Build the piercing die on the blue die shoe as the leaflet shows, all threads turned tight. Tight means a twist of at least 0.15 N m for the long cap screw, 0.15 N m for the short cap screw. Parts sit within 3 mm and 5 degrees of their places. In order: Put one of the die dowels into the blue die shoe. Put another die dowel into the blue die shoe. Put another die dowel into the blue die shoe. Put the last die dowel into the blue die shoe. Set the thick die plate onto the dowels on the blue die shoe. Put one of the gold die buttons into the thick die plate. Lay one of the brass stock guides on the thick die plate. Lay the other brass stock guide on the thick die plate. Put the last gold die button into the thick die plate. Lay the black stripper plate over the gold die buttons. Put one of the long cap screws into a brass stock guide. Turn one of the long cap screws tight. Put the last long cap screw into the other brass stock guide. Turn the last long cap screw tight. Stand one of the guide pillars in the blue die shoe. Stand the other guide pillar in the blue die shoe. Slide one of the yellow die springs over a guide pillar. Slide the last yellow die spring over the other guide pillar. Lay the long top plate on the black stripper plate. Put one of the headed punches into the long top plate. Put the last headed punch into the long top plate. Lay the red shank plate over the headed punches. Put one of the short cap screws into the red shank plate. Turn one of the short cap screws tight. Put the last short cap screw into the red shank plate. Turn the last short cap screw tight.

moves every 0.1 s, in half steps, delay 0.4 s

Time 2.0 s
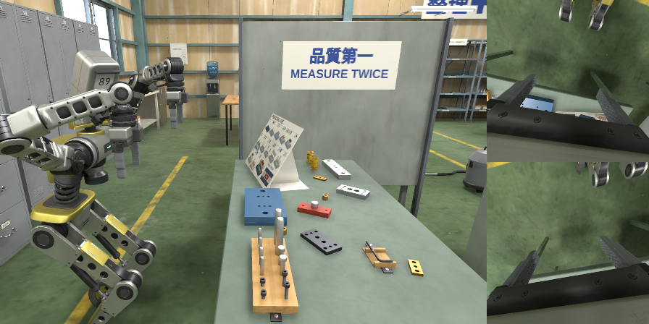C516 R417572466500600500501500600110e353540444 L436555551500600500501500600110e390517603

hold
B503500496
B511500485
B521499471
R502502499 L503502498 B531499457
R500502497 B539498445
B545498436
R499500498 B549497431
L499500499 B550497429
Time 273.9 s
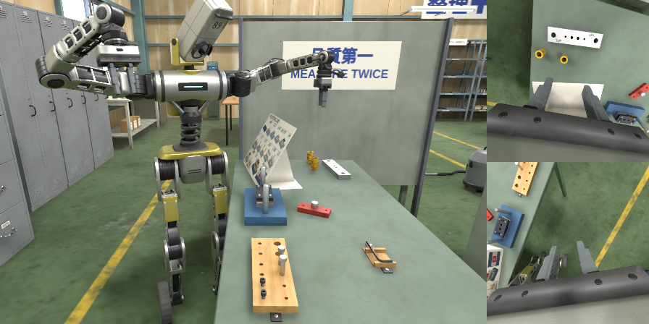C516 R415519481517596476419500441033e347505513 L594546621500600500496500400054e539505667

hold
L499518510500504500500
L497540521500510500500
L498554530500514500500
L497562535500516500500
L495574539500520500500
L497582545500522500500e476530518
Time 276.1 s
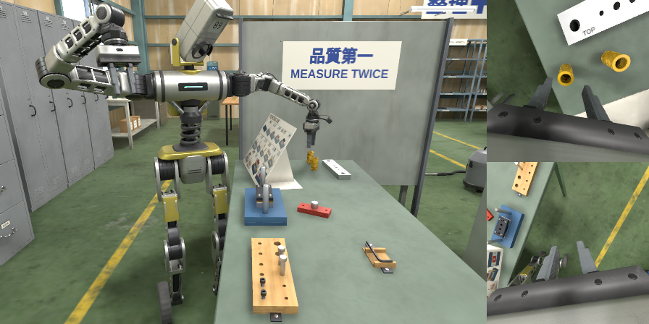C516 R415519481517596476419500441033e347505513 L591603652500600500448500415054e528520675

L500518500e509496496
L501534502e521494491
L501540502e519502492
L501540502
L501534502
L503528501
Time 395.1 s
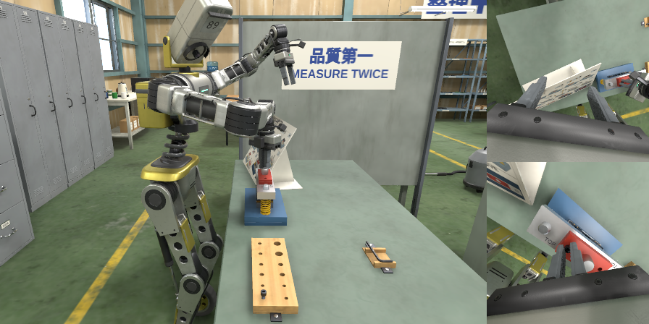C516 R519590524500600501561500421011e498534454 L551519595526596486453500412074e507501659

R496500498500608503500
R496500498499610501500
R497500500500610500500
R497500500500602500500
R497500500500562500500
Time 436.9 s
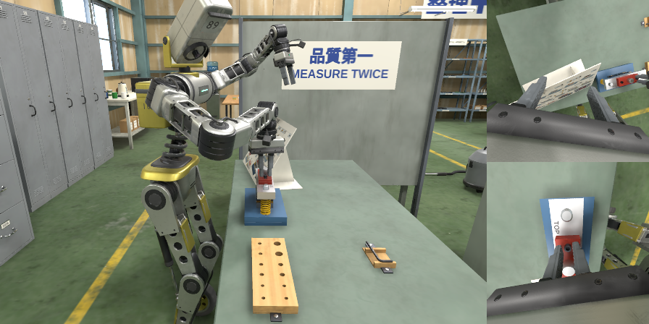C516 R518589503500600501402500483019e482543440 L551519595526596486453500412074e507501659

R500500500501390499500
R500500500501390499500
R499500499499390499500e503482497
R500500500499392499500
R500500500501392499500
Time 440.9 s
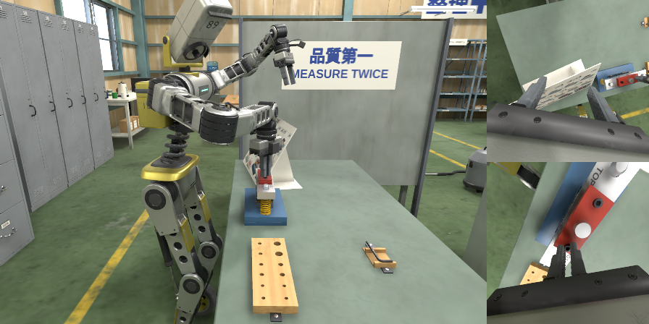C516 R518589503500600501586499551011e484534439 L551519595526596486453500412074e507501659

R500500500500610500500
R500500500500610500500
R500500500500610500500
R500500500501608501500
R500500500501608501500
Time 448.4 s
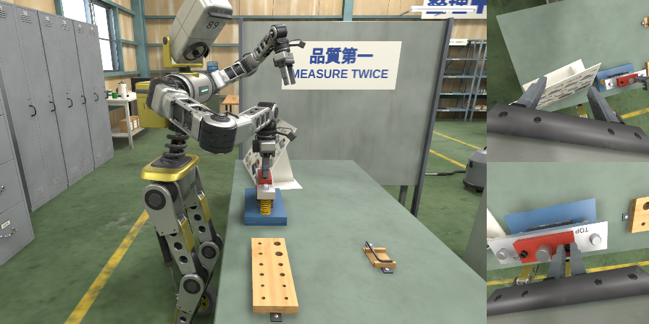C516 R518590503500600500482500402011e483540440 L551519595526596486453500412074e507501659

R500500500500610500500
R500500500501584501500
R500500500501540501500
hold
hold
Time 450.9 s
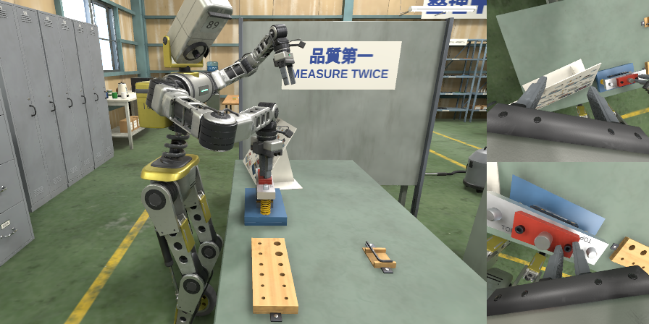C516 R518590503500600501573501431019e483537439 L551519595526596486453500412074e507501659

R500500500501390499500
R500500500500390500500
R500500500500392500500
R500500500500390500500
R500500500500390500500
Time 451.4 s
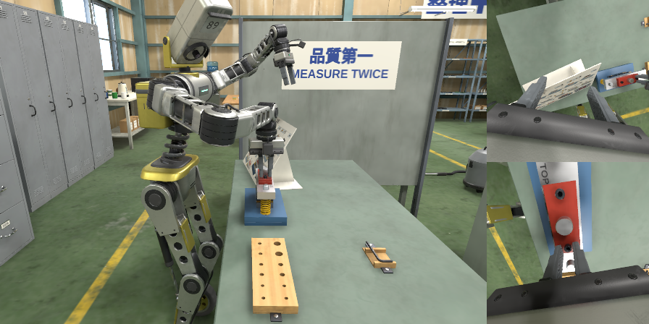C516 R518590503500600501596500528019e484534439 L551519595526596486453500412074e507501659

R500500500501392499500e501484499
R500500500501392499500
R500500500499390499500
R500500500499398499500
R500500500500436500500
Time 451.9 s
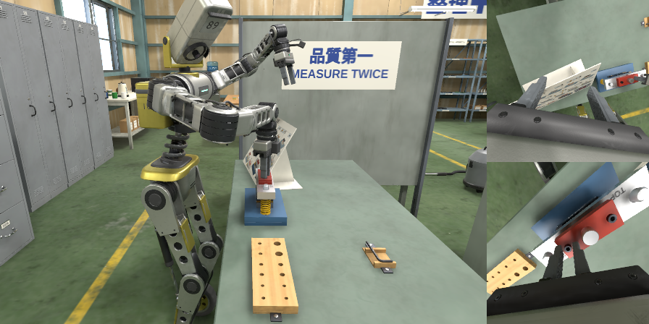C516 R518590503500600501524499597019e484532439 L551519595526596486453500412074e507501659

hold
hold
R500500500500500500482
hold
hold
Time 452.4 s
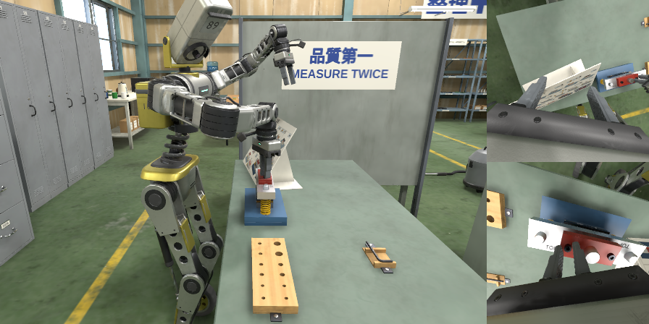C516 R518590503500600501456499590019e485530439 L551519595526596486453500412074e507501659

hold
R500500500500508500500
R500500500500546500500
R500500500500588500500
R500500500500606500500
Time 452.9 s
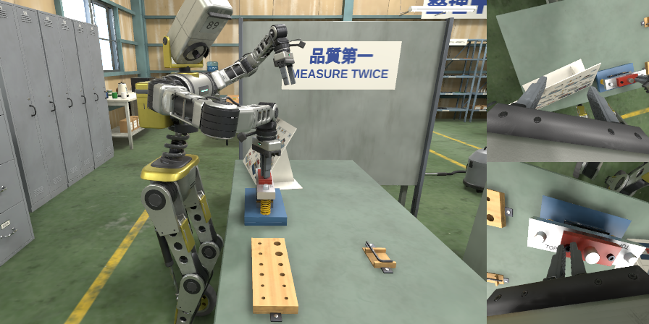C516 R518590503500600501456499590011e485530439 L551519595526596486453500412074e507501659

R500500500500608500500
R500500500501610501500
R500500500501610501500
R500500500500610503500e500502500
R500500500499610501500
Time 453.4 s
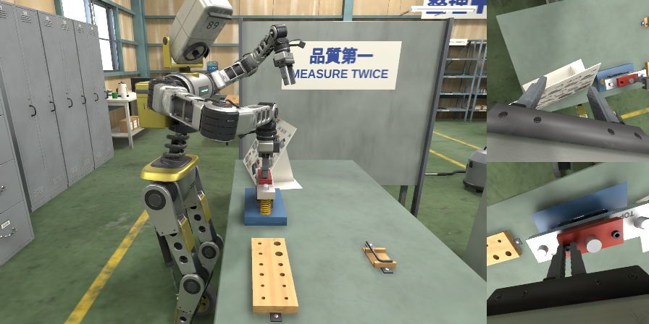C516 R518590503500600501530499596011e484532439 L551519595526596486453500412074e507501659

R500500500500608500500
R500500500500608500500
R500500500500610500500
R500500500500610500500
R500500500500610500500
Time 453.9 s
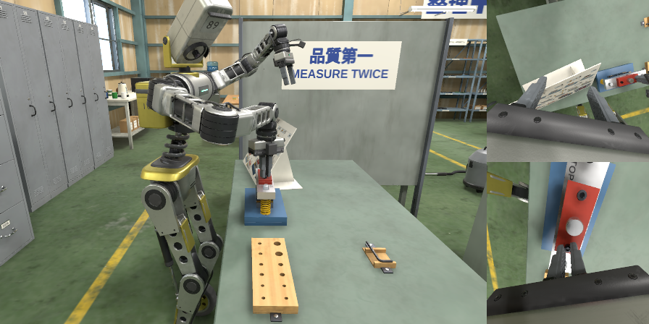C516 R518590503500600501597500523011e484534439 L551519595526596486453500412074e507501659

R500500500501610501500
R500500500501608501500e499506501
R500500500500608503500
R500500500499610501500
R500500500500610500500
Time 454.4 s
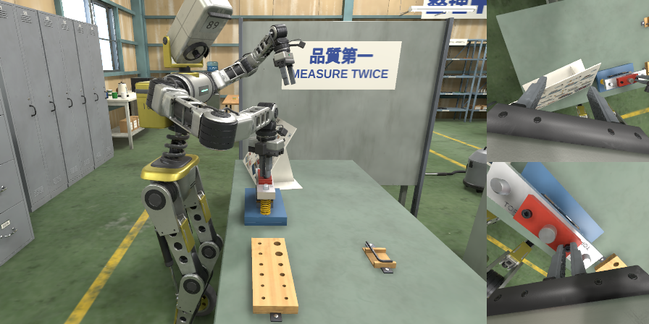C516 R518590503500600501561501420011e483538439 L551519595526596486453500412074e507501659

R500500500500610500500
R500500500500610500500e499506501
R500500500501610501500
R500500500501608501500
R500500500499608501500
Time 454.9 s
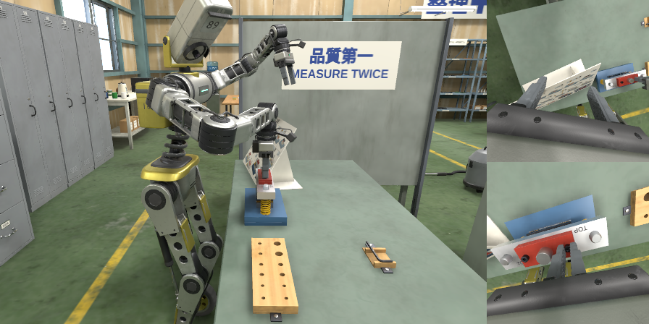C516 R518590503500600501472501404011e483540440 L551519595526596486453500412074e507501659

R500500500499602501500
R500500500500564500500
R500500500500522500500
hold
hold
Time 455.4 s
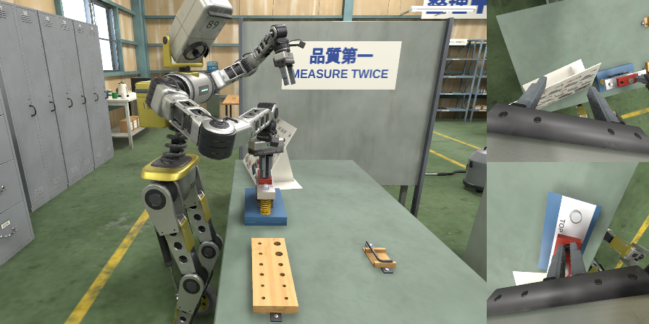C516 R518590503500600500404500474011e482543440 L551519595526596486453500412074e507501659

R500500500500500500510
R500500500500500500508
hold
hold
R500500500500474500500
R500500500500430500500
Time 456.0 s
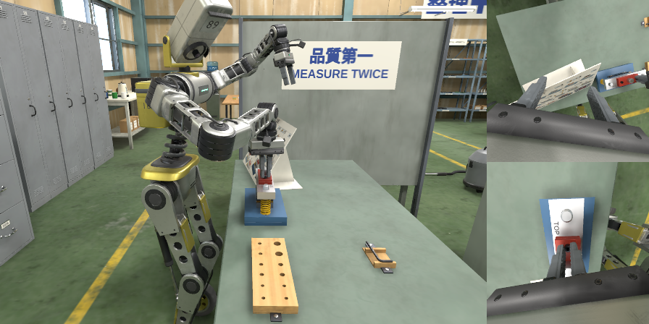C516 R518590503500600500401500483021e482544441 L551519595526596486453500412074e507501659

R500500500500402500500
R500500500500394500500
R500500500500390500500e503482494
R500500500501390499500
R500500500501390499500
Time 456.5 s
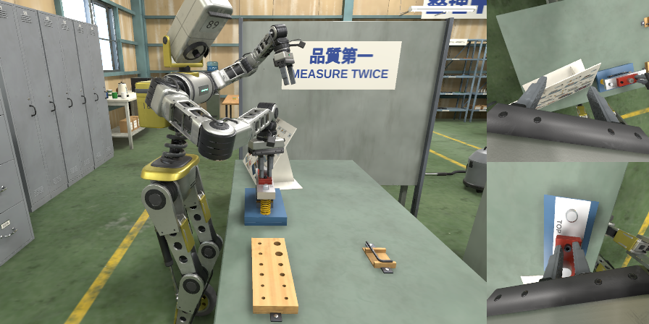C516 R518590503500600500413500451019e483542440 L551519595526596486453500412074e507501659

R500500500500390500500
R500500500500392500500
R500500500500392500500
R500500500500390500500
R500500500501390499500
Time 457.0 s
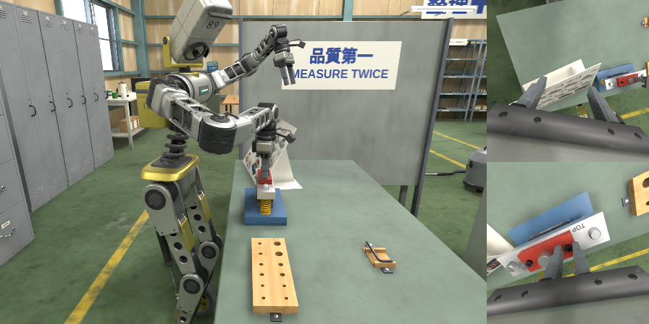C516 R518590503500600501498501400019e483539439 L551519595526596486453500412074e507501659

R500500500501390499500e500482494
R500500500500390500500
R500498500499392499500
R500500500501392499500
R500500500501390499500
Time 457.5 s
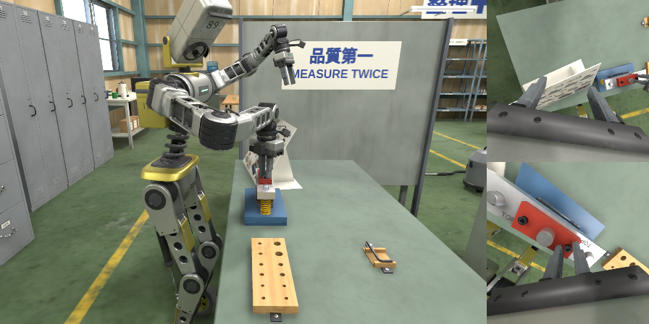C516 R518590503500600501585501448019e484536439 L551519595526596486453500412074e507501659

R500500500500390500500
R500500500500390500500
R500500500500390500500
R500500500499392499500
R500500500499392499500
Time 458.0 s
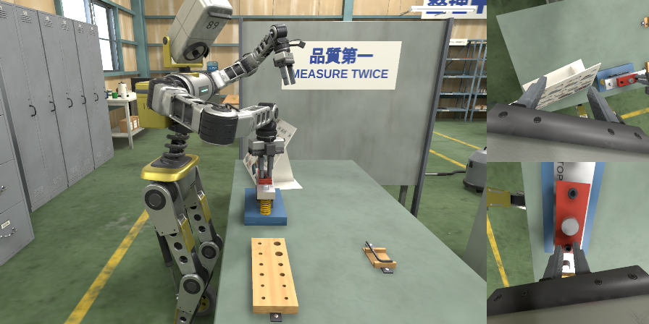C516 R518590503500600501588499547019e484533439 L551519595526596486453500412074e507501659

R500500500500390500500e501488499
R500500500500390500500
R500500500500416500500
R500500500500460500500
hold
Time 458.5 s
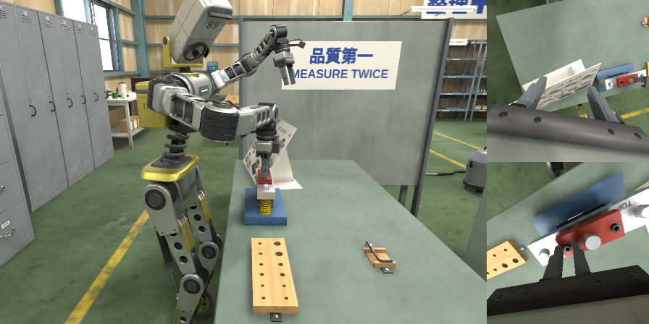C516 R518590503500600500504500600019e485531439 L551519595526596486453500412074e507501659

hold
R500500500500500500482
hold
hold
hold
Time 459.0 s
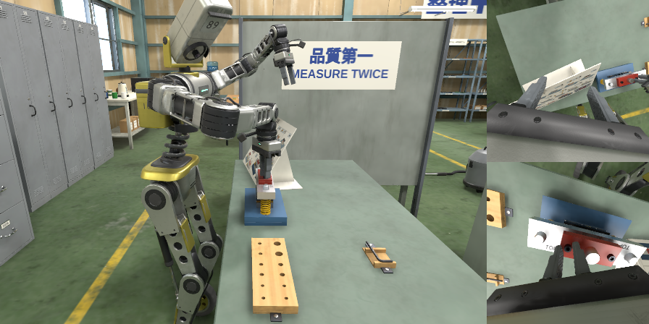C516 R518590503500600500456500590019e485530439 L551519595526596486453500412074e507501659

R500500500500524500500
R500500500500568500500
R500500500500596500500
R500500500501604501500
R500500500501606501500e499500499
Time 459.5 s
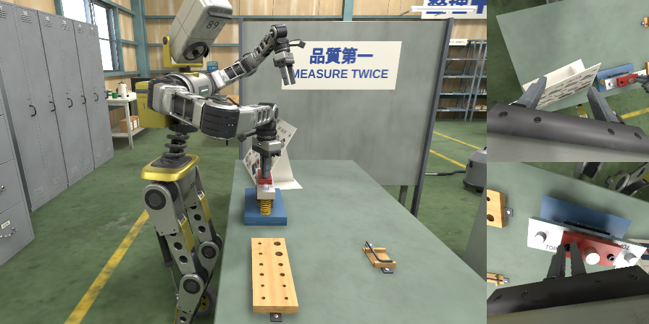C516 R518590503500600500462500593011e485531439 L551519595526596486453500412074e507501659

R500500500500608500500
R500500500500606500500
R500500500500606500500
R500500500500606500500
R500500500501606501500
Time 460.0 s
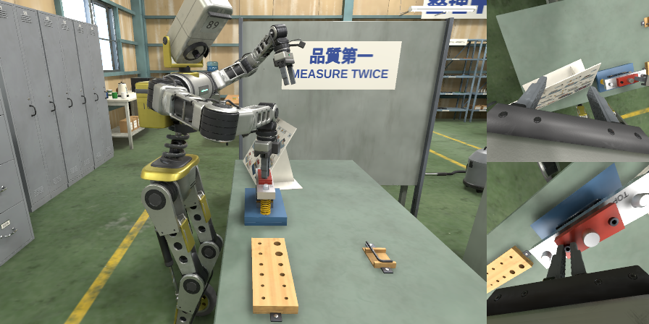C516 R518590503500600501564499577011e484532439 L551519595526596486453500412074e507501659

R500500500501606501500
R500500500499606501500
R500498500499608501500
R500498500500608500500
R500498500500608500500e497502497
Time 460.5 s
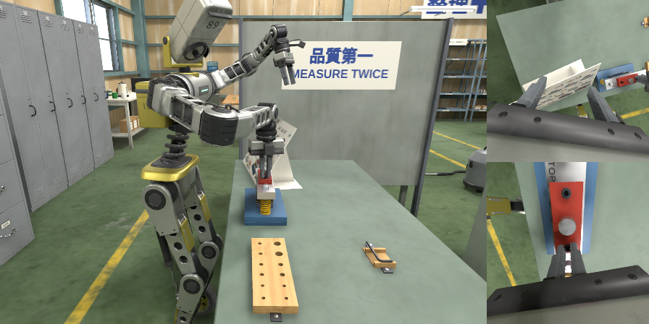C516 R518590503500600501600500498011e484535439 L551519595526596486453500412074e507501659

R500500500500608500500
R500500500501608501500
R500500500501608501500
R500500500500582500500
R500500500499540501500
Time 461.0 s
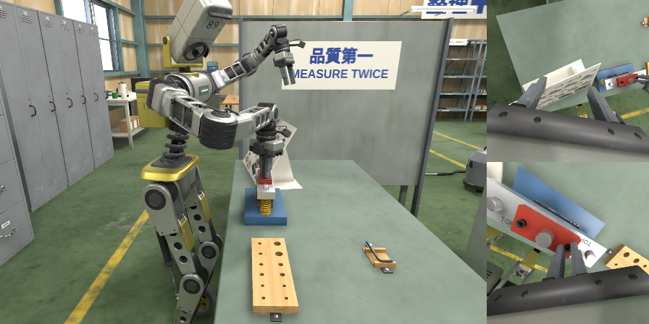C516 R518590503500600500551500414012e483537439 L551519595526596486453500412074e507501659

hold
hold
R500500500501530499500
R500500500500560500500
R500500500500570500500
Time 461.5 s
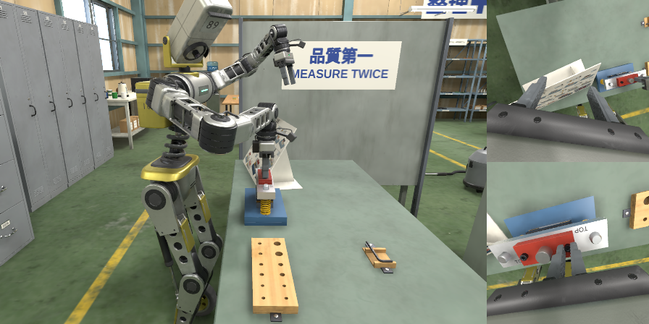C516 R518590503500600500496500400011e483539440 L551519595526596486453500412074e507501659

R500500500500566500500
R500500500501540501500
R500500500500514500500
R500500500500502500500
hold
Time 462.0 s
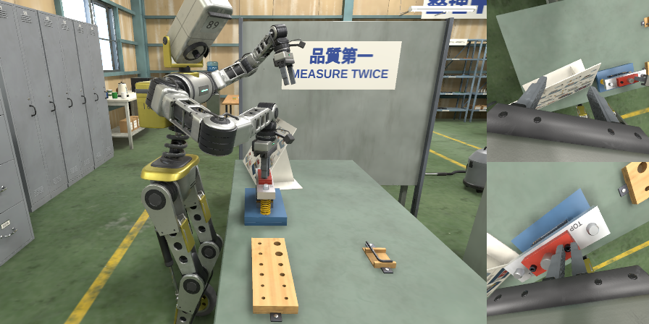C516 R518590503500600500451500413012e483541440 L551519595526596486453500412074e507501659

R500500500500500500513
hold
hold
hold
R500498500
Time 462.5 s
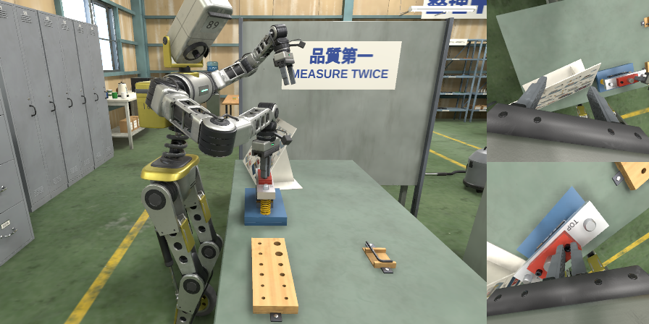C516 R518590503500600500445500416025e483541440 L551519595526596486453500412074e507501659

R500482500
R500466497500498500535
R503456489
R505454479500500500500
R505448470
R506440465e488466484
R508436465e489464485
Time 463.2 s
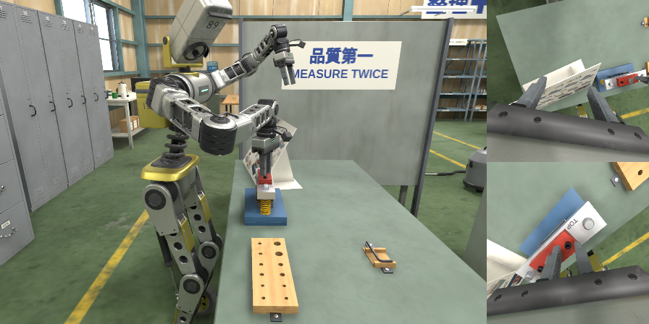C516 R518585502500600500446500416049e483538439 L551519595526596486453500412074e507501659

R508438465e488456484
R508444468e488452487
R505452470e489462491
R505460476e491466490
R505470482e492470494
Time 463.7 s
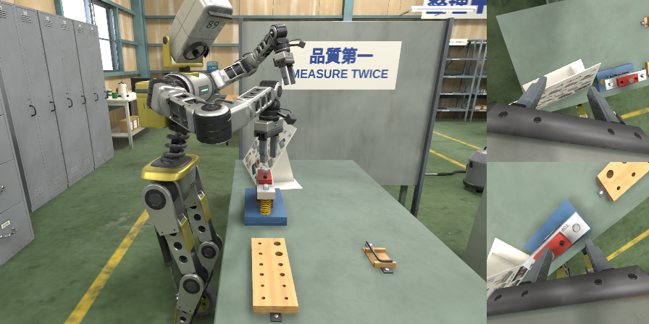C516 R520569494500600501446501416060e480529435 L551519595526596486453500412074e507501659

R503480489e496482498
Re500494500
hold
hold
hold
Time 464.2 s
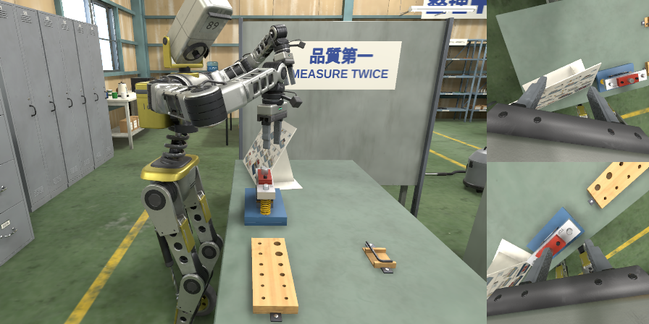C516 R522558487500600501446500416060e477520433 L551519595526596486453500412074e507501659

hold
hold
hold
hold
hold
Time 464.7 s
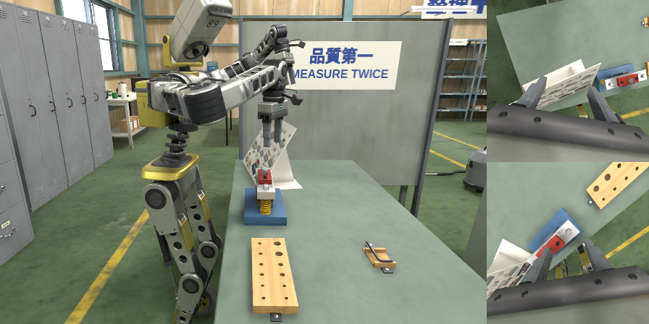C516 R522558487500600500446500416060e477520433 L551519595526596486453500412074e507500659

hold
hold
hold
hold
hold
